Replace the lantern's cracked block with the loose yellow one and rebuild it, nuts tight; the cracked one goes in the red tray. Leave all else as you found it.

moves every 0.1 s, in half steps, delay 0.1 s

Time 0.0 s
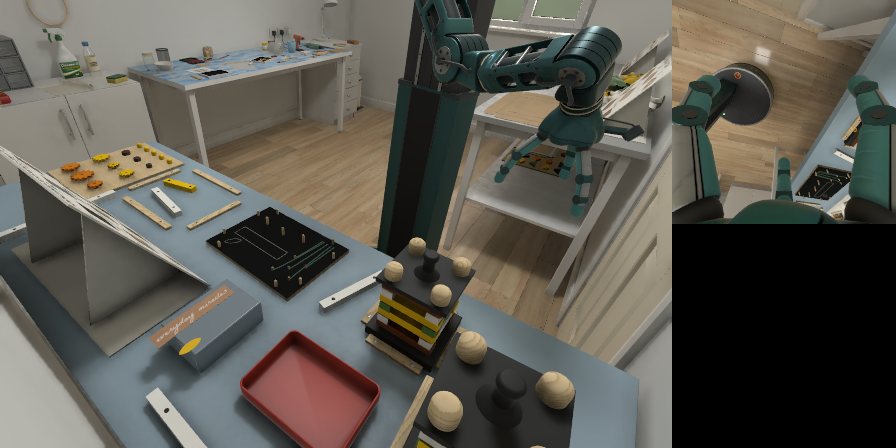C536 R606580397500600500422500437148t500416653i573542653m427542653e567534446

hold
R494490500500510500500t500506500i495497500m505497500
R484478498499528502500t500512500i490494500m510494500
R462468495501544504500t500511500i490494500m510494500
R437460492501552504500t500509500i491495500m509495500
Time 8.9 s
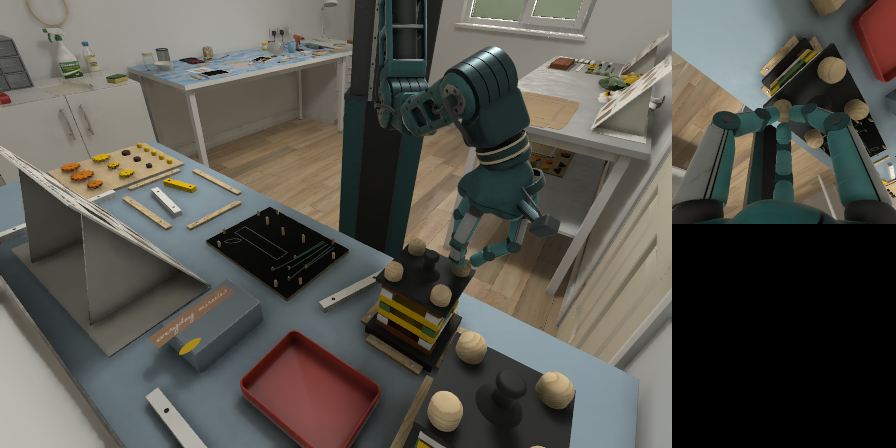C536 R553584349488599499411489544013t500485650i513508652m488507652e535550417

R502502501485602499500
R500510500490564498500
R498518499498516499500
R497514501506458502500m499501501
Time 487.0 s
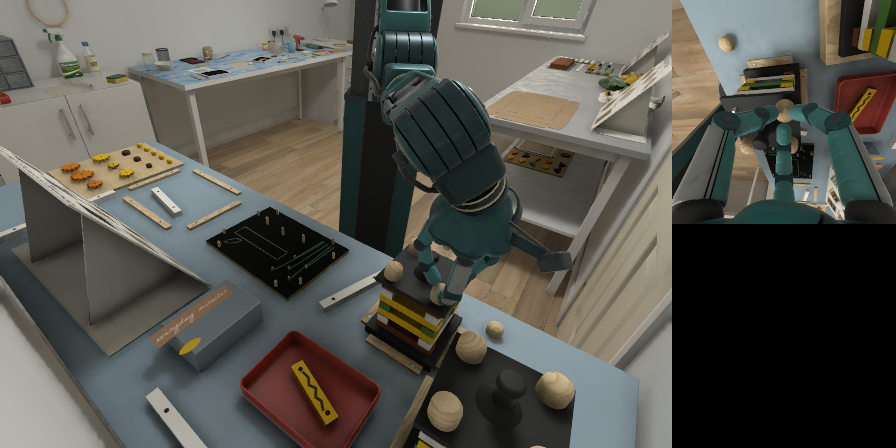C536 R541583333499599512403502475016t500484652i514508653m486508653e527527388

R500510500
R499518502499508502500
R499514502500546506500
R499510502498588512500i499499499
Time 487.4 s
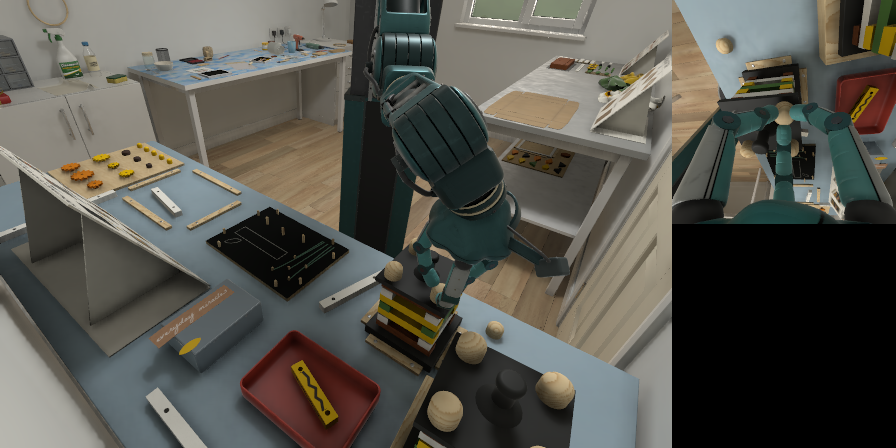C536 R540585333499599512402501482017t500483652i515509653m485509653e527528388

R499508502497606514500t500501501i497499499m503498500
R499508502500612513500t500502501i496498498
R499508502500612513500t500503501i495497498m505497499
R502506501498606512500t500504500i494497497m506497498
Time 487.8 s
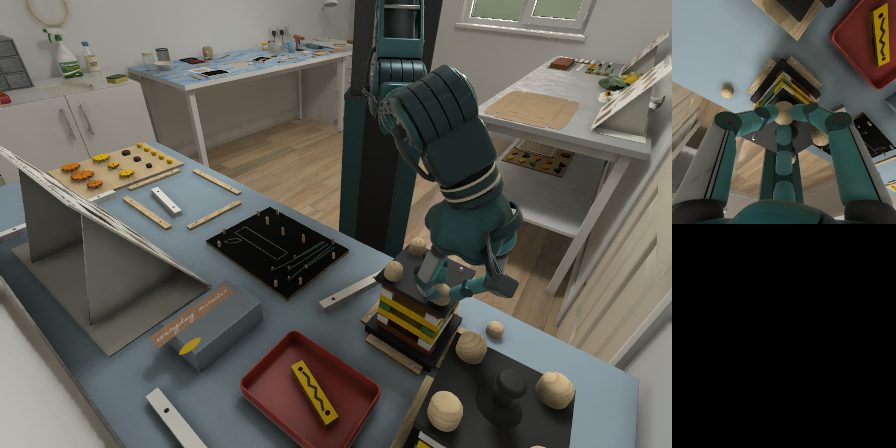C536 R540585333499599512412493547018t500483653i515509653m485509653e528538399

R502500501499566508500t500504499m507496497
R500492500499516504500
R500492500501458496500t500499498i500500501m500500499
R500498500502414490500t500498498i503501502m497502500
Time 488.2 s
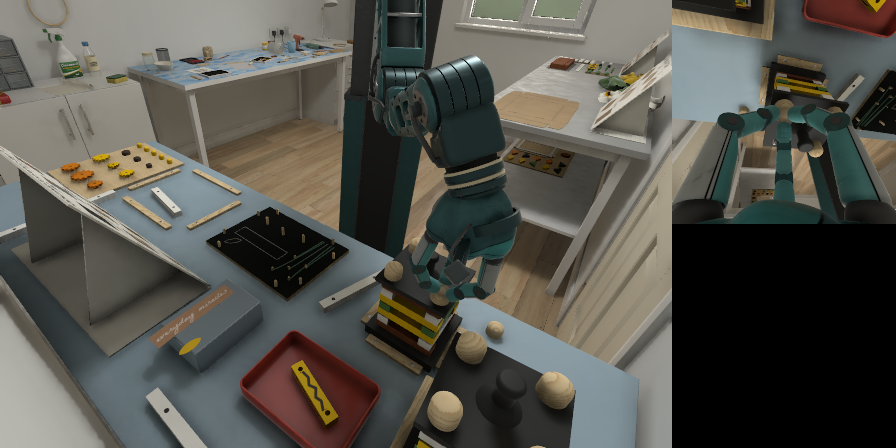C536 R541584333499599512444489582011t500486653i512507651m488507652e530542404

R499500497500394487500t500496498i505503503
R499498497501390485500t500499500i503502501
R499498497501390485500t500500501i501500500m500500501
R501500498501396485500i499499499
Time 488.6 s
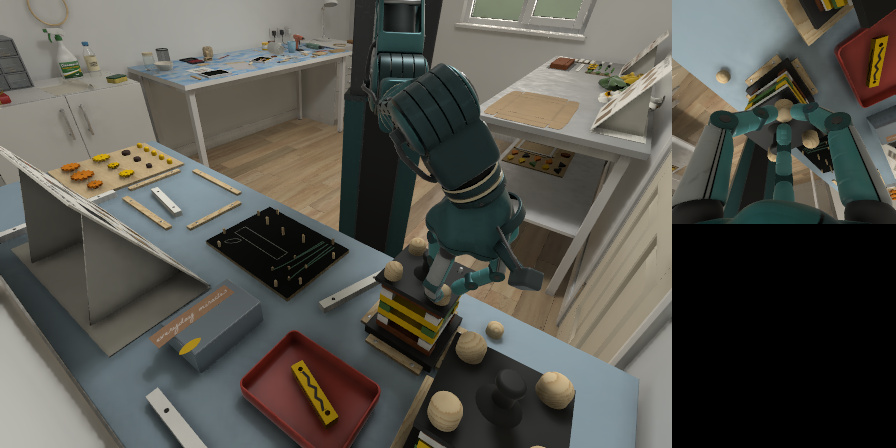C536 R540583333498599512403495525018t500483651i515509654m486508652e527535396

R502508501502436490500m501500500
R501516503501486498500
R499514502500542506500
R499510502500588513500t500501500i499499499m502499499
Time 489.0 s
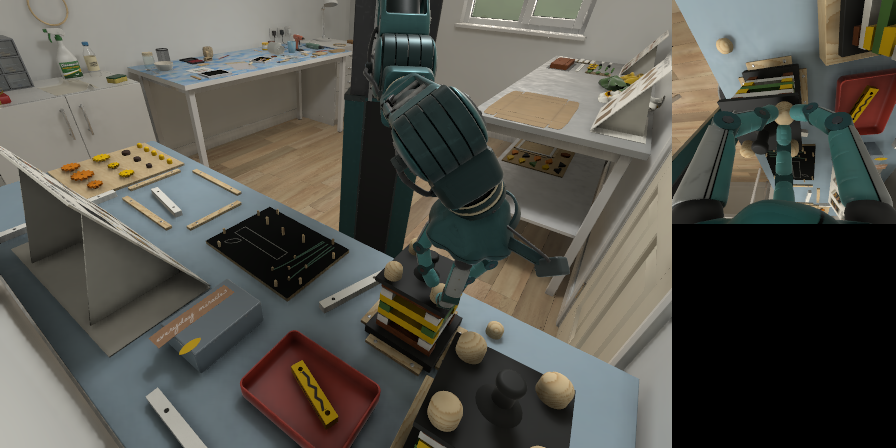C536 R540585333499599512402501481017t500483652i515509653m485509653e527528388

R499508502499610515500i497498499m503498499
R499508502499614515500t500502501i496498499m504498499
R499508502498614512500t500503500i495497498m505497498
R499506502498606512500i494496498m506496498
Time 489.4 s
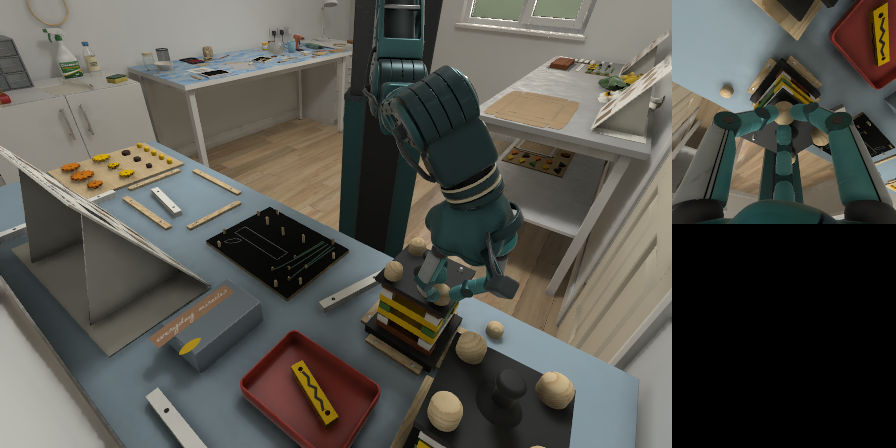C536 R540585333498599513418491556017t500484653i515509653m485509653e528538399

R500498500499566508500t500503500i493496497m507496497
R501492498499518504500
R501492498499460496500t500501499i501500500m499500500
R501496498500414489500t500500498i503502501m496502501
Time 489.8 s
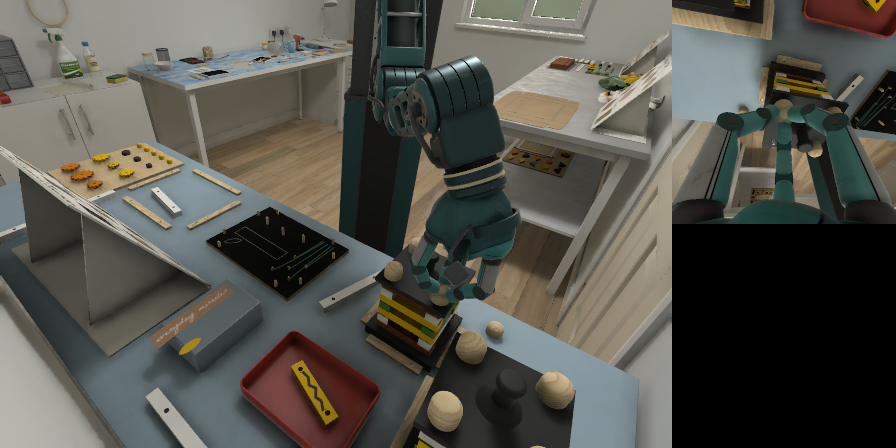C536 R540583333498599512441489580010t500485653i511507652m489506651e530542404

R501500498500396487500t500498498i506503502
R499500497500392487500i502501501m498501501
R499498497501390485500t500499501
R500500500501396485500i498499499
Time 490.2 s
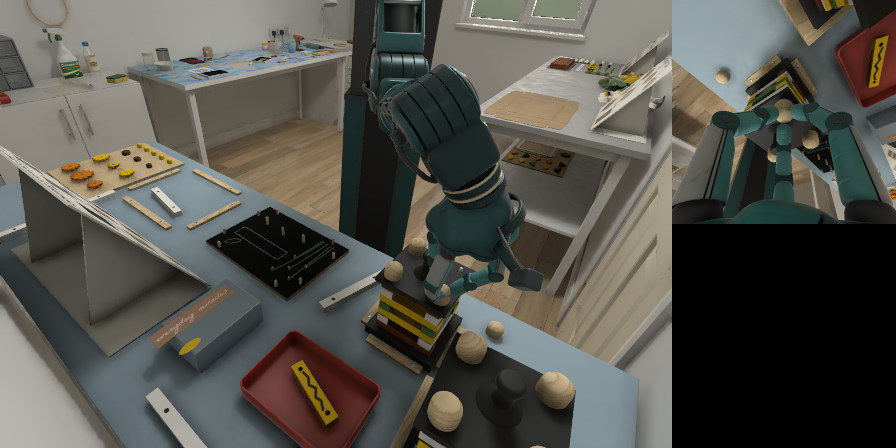C536 R540583333498599512401496515017t500484651i515509653m485509653e527535396

R502508501502436490500
R501516503501484498500
R499514502500542506500
R499510502500588513500t500501500m502499499
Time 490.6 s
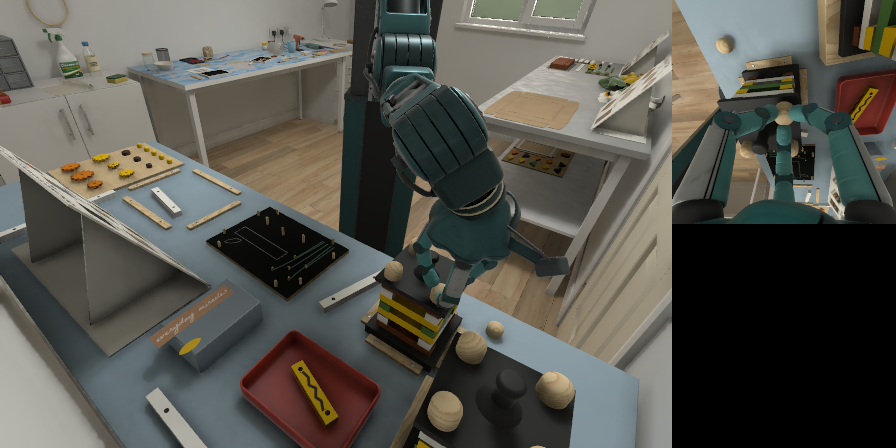C536 R541585333499599512402501481017t500483653i514508652m485509653e527528388

R499508502500610513500i500500501m504498499
R499508502499614515500t500502499m505497498
R499508502499614515500t500503499i498499501m506496497
R499506502498606512500i497498500m507496497
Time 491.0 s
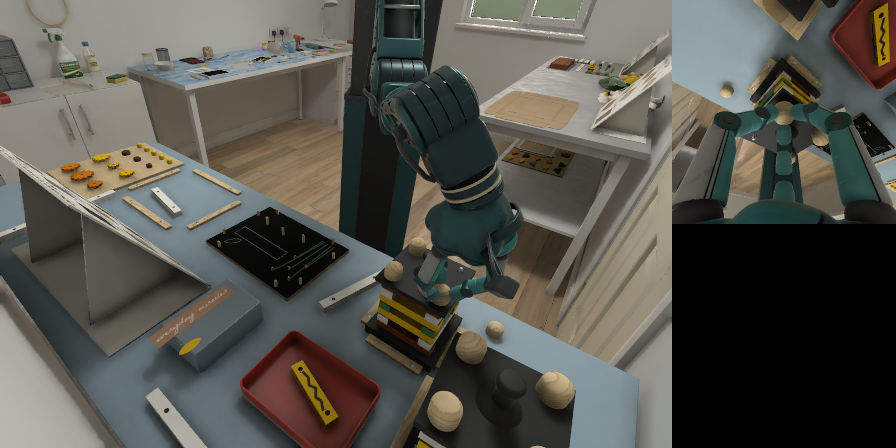C536 R540585333498599513418491556017t500484653i515509653m485509653e528538399

R500498500497568508500t500503499i496498499m508496496
R501490498499518504500
R501492498499460496500t500501500i499499498m499500500
R501496498500414489500t500499500i500500497m495503502
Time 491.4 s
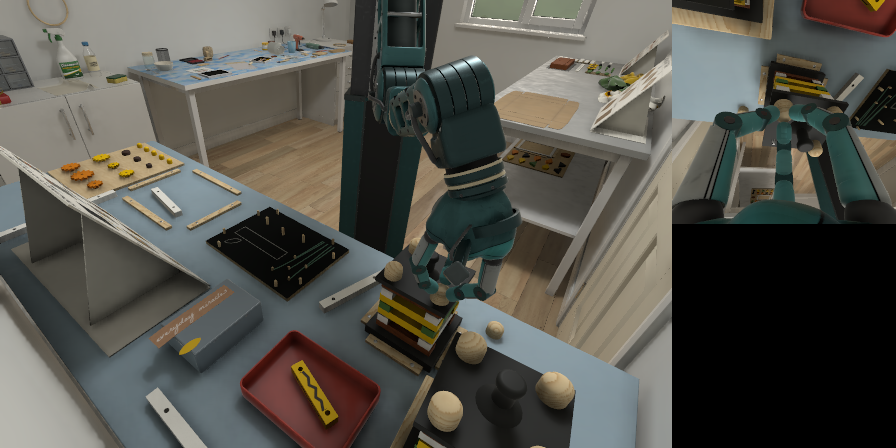C536 R541583333498599513441489580010t500486652i513507653m490506650e530542404

R499498497500394487500
R499500497501390485500i501501499m498501501
R499500497501390485500i501501501
R501498498501398485500
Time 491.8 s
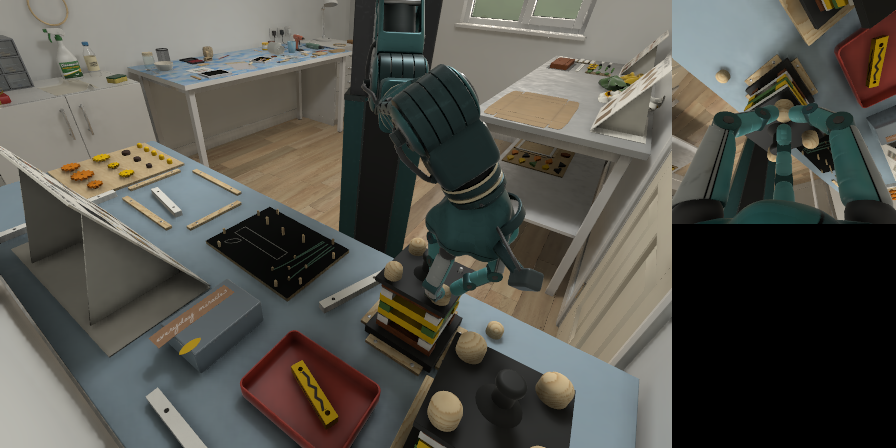C536 R540584333498599512401496514016t500484652i513508651m485509653e527535396

R502498501502436490500
Ri500500501
R500500500
hold
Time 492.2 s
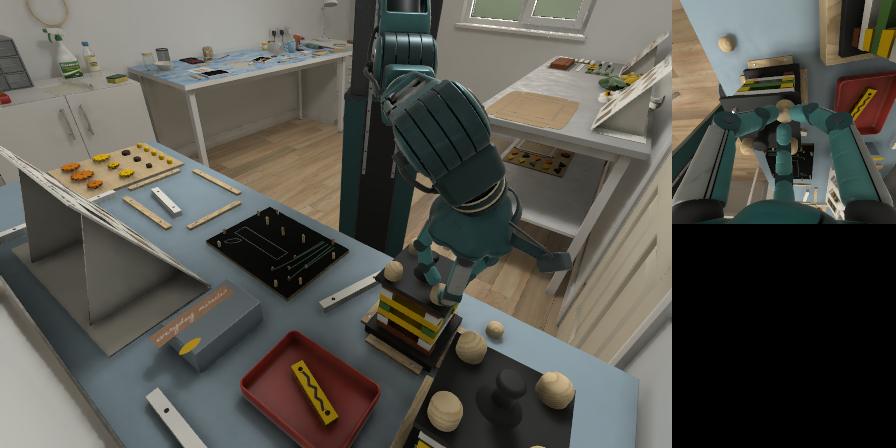C536 R541583333499599512403502475016t500484652i514508652m486508652e527527388

R500500500500500500500
R500510500
R499518502499508502500
R497514501499546508500
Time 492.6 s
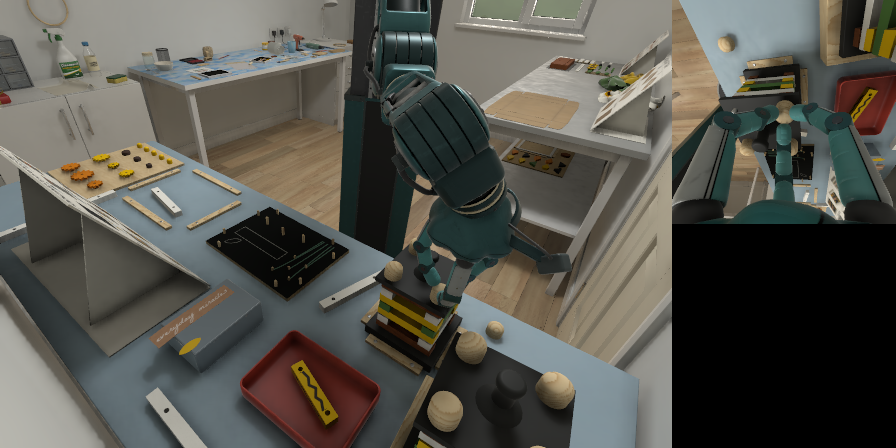C536 R541584333499599512403502476016t500484652i514508652m486508652e527527388

R499510502500588513500i499499500m502499500
R499508502500608513500t500501501i498499500m503498500
R499508502498612512500t500502501i497498500m504498500
R499508502497612514500i496498499m505497498
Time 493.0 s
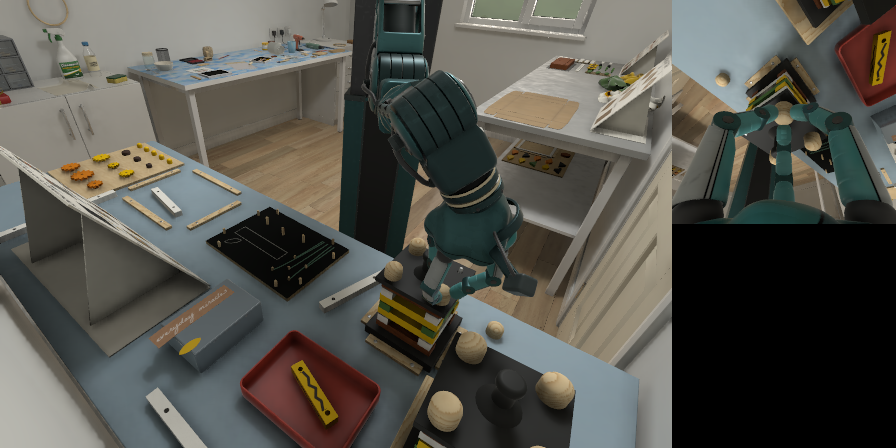C536 R540585333499599512408494538018t500483653i515509653m485509653e527536396

R501508503500604513500t500503500i495497498m506496497
R502500501499566508500t500503499i495497497m507496496
R501492498499518504500
R501494498501460496500t500500499i500500499m499500500
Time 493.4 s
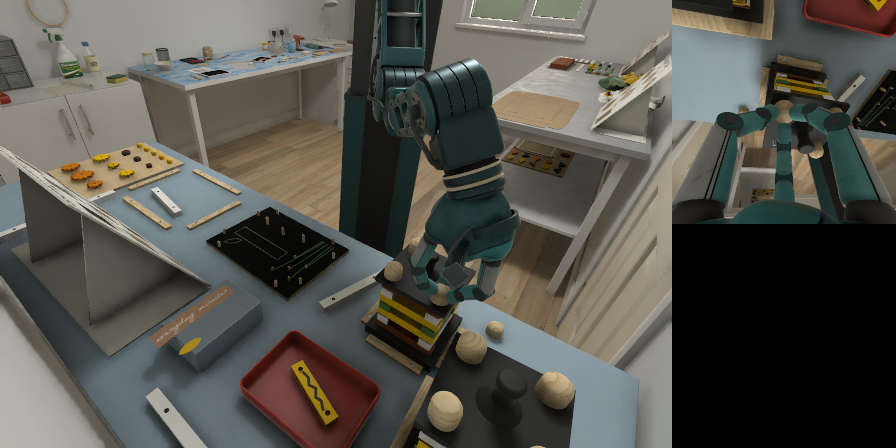C536 R540584333499599512445489583015t500484654i514508653m487508653e530542404

R500498500502414490500t500498498m496502501
R498498499501392485500t500498499i504503501m495503502
R498498499501390485500t500499500i502501501m498501501
R499498497501390485500t500500501
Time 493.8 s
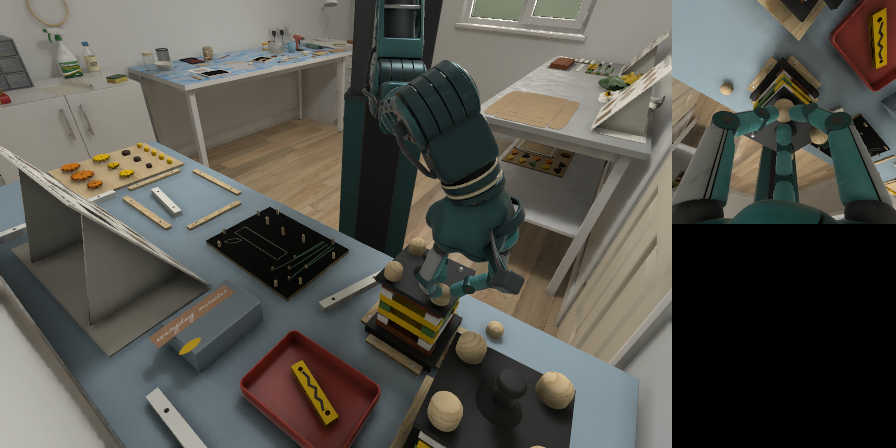C536 R540583333498599512406494534017t500484652i514508652m485508653e528538398

R501502498501398485500i499499500
R502508501501436492500
R501516503501484498500
R499514502500542506500m501499500
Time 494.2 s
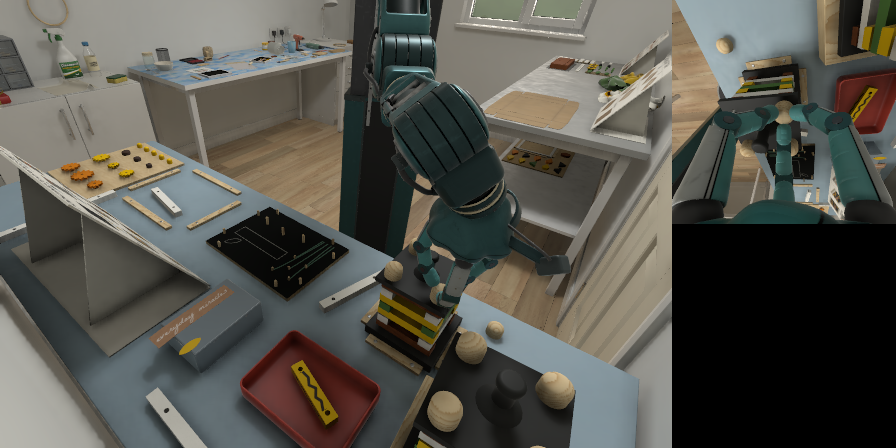C536 R541585333499599512403501476017t500484652i514508652m485509653e527528388

R499510502500588511500m503499499
R499508502500608513500t500501500m504498499
R499508502499614515500t500502500i498499501m506497498
R499508502499614515500m507496497
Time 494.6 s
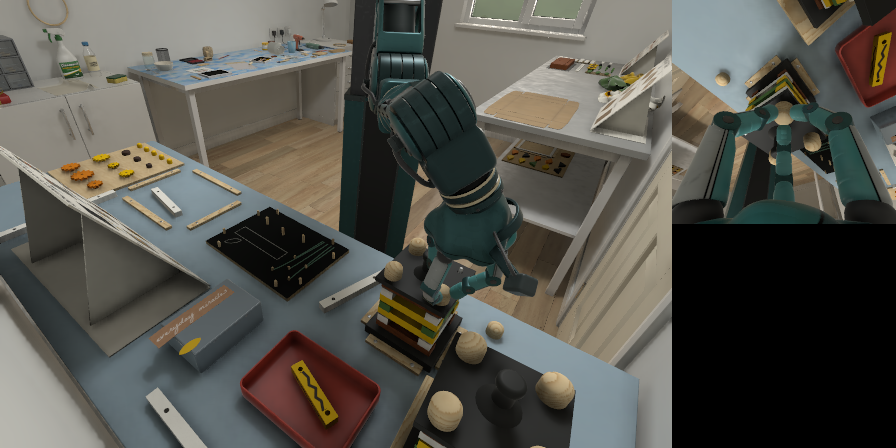C536 R540585333498599513407494537018t500483653i515508653m485509653e527536396

R501506503498606512500t500503500i497498500m508496497
R502498501497568508500t500503499i496498498m508495496
R501492498499520504500
R501492498499460496500t500500499i499499498m499501500
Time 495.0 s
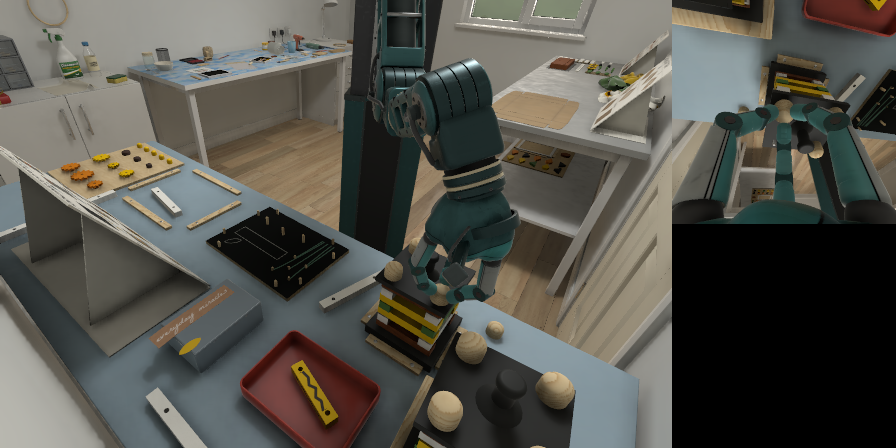C536 R540584333499599512445489583014t500484653i514508653m488507652e530542404

R499496497500414489500t500499499i500500498m495503502
R499500497500394487500t500498500i502501499m493504503
R499500497501390485500i501501500m497502501
R499498497501390485500i501500501m501500500
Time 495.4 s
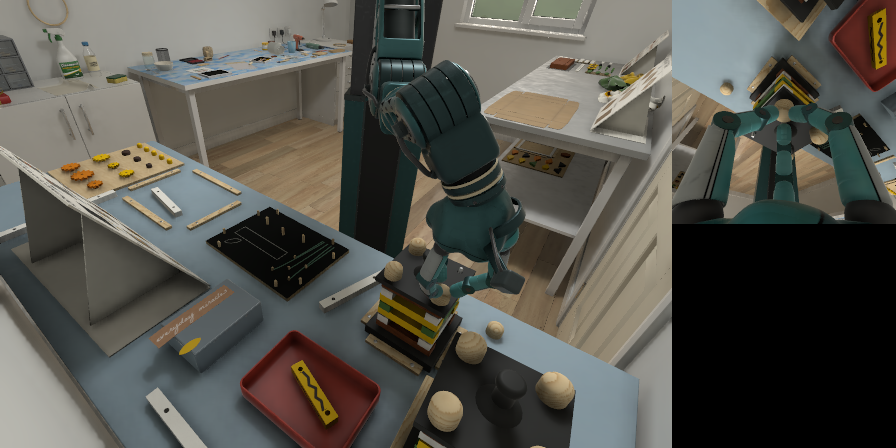C536 R540584333498599512406494535016t500484652i513508651m485509653e528538399

R501500498501396485500
R502508501501436492500
R501516503501484498500
R499514502500542506500
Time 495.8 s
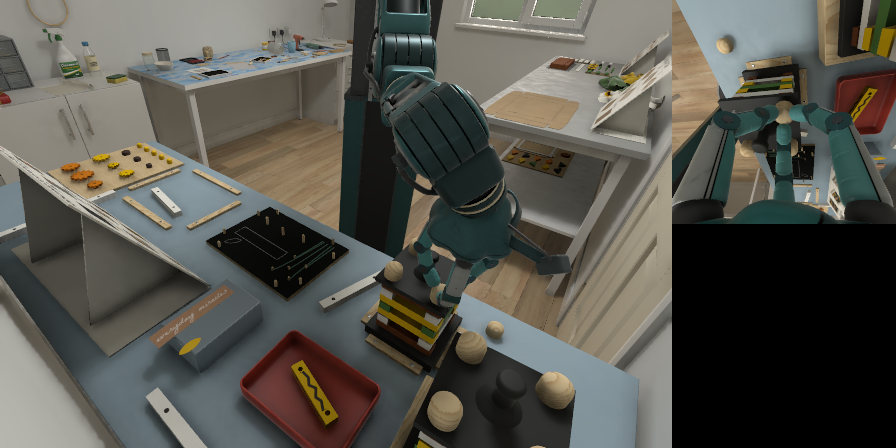C536 R541585333499599512403502476016t500484652i514508652m486508653e527528388

R497510501500588511500m502499499
R499508502500610513500t500502501i499499501m503498498
R499508502499614515500m504497498
R502508501497614514500t500504501i497498501m505497498
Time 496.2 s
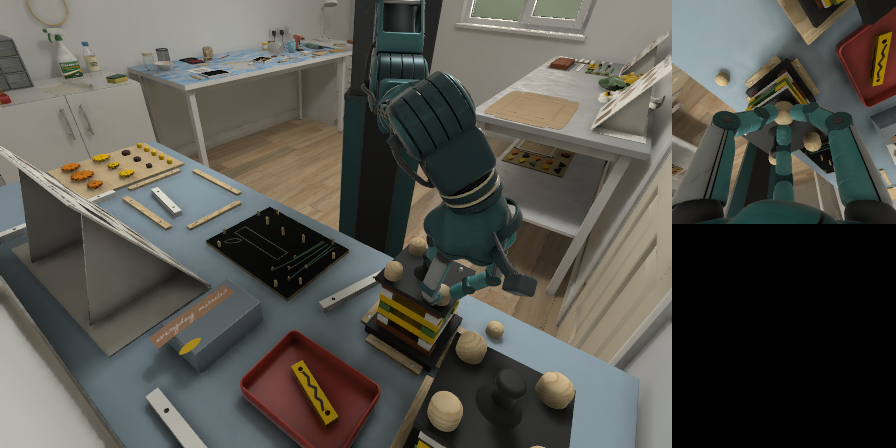C536 R540585333499599513407494537017t500483653i515509653m485509653e527536396

R499508502497606514500i496498500m506497498
R500500500499568508500t500503499i494497498m506496498
R500492500499518502500
R500494500499460496500
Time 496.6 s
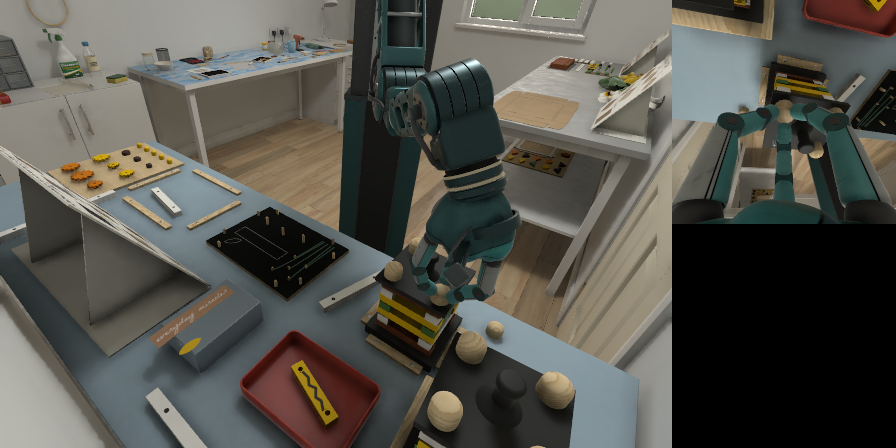C536 R541584333499599512444489582015t500484654i515509655m487507652e530542404

R498498499502414490500t500498498i500500497m496503501
R499498497500394487500t500495498i502501497m492505502
R501500498501390485500t500494499i504502497
R501500498501390485500t500498501i502501501m498501501
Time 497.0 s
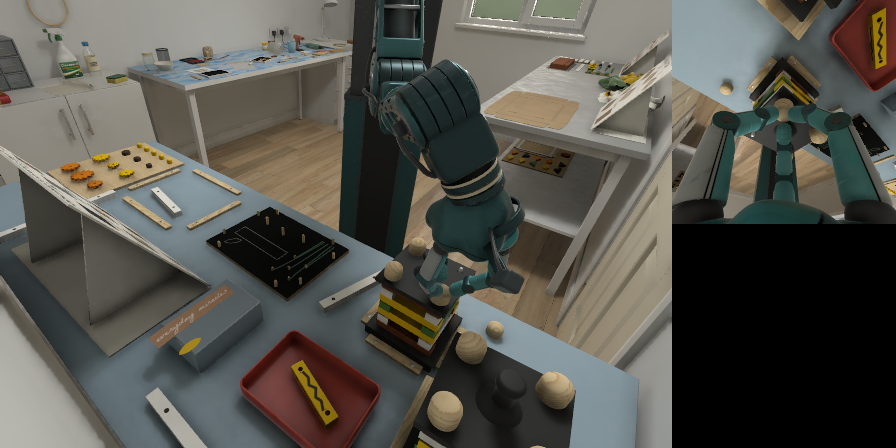C536 R540584333498599512406494534016t500483651i513507651m485509653e528538399

R501498498501398485500t500501502m502499500
R501498498502436490500t500503501
R501498498501478496500m502499499
hold
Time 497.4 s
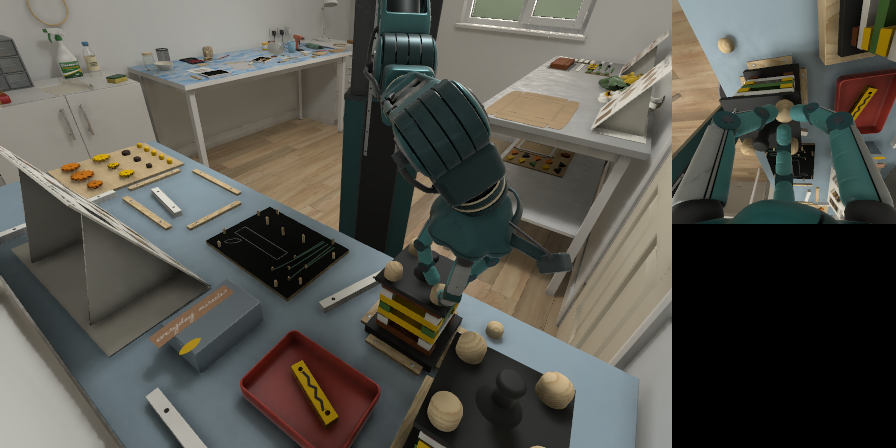C536 R541584333499599512403502476017t500483653i514508652m485509653e527528388

hold
R499510502
R499520502499508502500
R497516501500546506500
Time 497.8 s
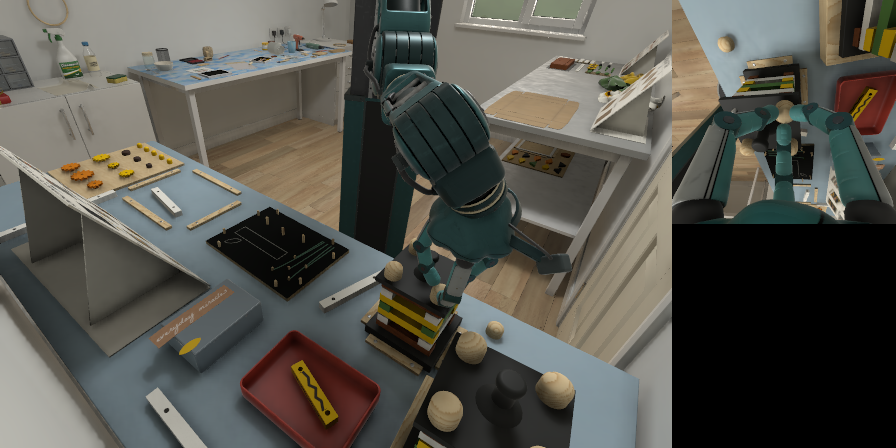C536 R541585333499599512403502476016t500484652i514508652m486508652e527527388

R497508501498588512500i499499501m502499500
R499508502499608515500m504498500
R499508502500612513500t500502500i498499502m505497500
R499508502498612512500t500503500i497498501m506497500
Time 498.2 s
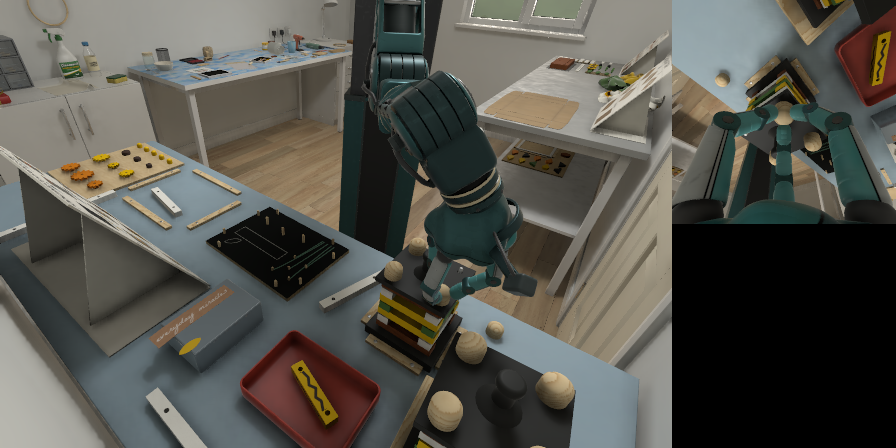C536 R540585333498599512408494538018t500483653i515509653m485509653e527536396

R501508503497604514500t500504499i496497499m506496498
R502500501499566508500i495497497m507496496
R501492498499518502500
R501494498501460496500t500500499i500500498m500500499
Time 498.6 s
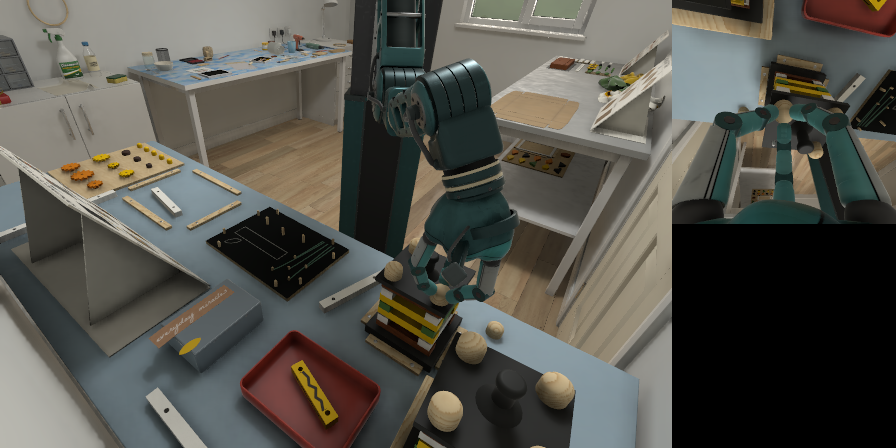C536 R540584333499599512444489582015t500484653i514508654m487508654e530542404

R501498498502414490500i502501498m496502500
R499498497500394487500i504502499m494503501
R498498499501390485500m497501501
R500498500501388485500i501500501
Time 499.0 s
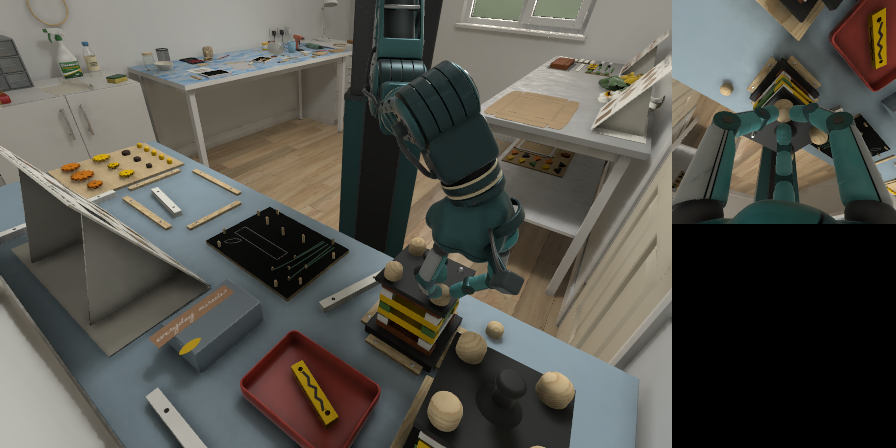C536 R540584333498599512406494535017t500484652i514508651m485509652e528538399

R501500498501396485500m501499500
R501508498502436490500i499499501
R501516503501486498500
R499514502500544506500
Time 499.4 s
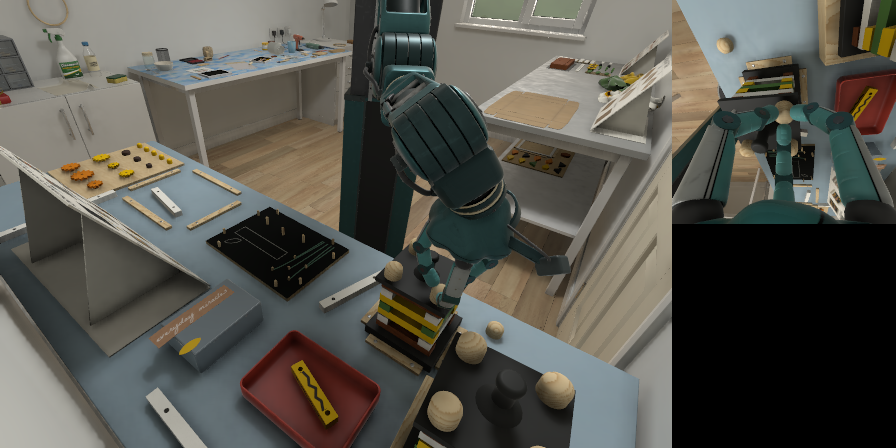C536 R540585333499599512403502476017t500484652i515509652m485508653e526527388

R499508502500588513500t500501501i498499501m502499500
R499508502499608515500m504498499
R499508502497612514500t500503501i496498500m505497499
R499508502497614514500i494497498m506497498
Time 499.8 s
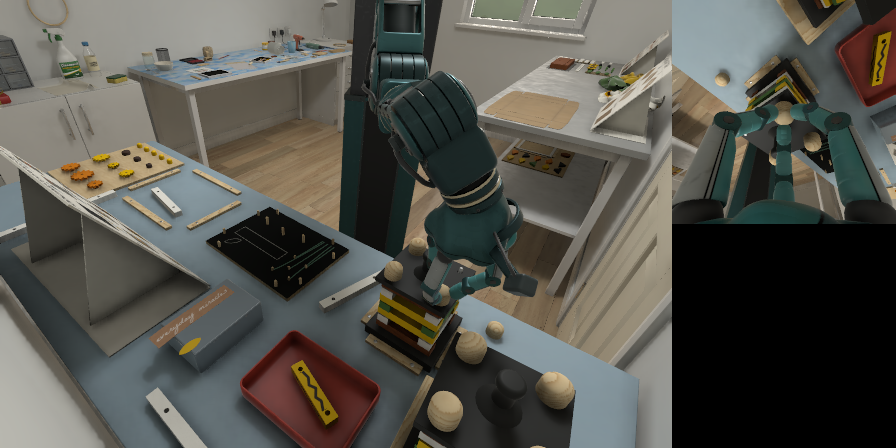C536 R540585333498599512408494538018t500484653i515509654m485509653e527536396

R499508502498606512500t500503500i493496497m507496498
R500500500499568508500t500503499i492496495m507496497
R500492500499518502500
R501494498499460496500t500500498i501500499m499500499
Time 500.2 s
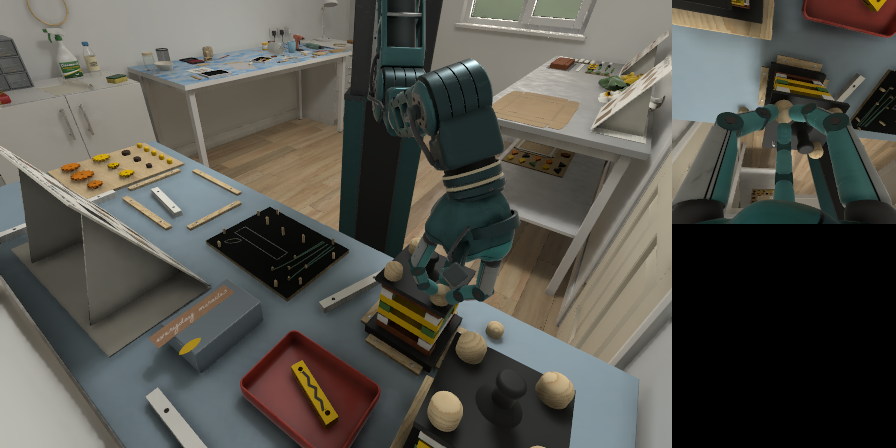C536 R540584333499599512445489583013t500484654i513507652m488507653e530542404

R501498498502414490500t500500497i504502501m496502500
R501498498502394488500t500498497i507504502m492504501
R499498497501390485500t500499500i503502502m497502501
R499500497501390485500i500500501m500500501
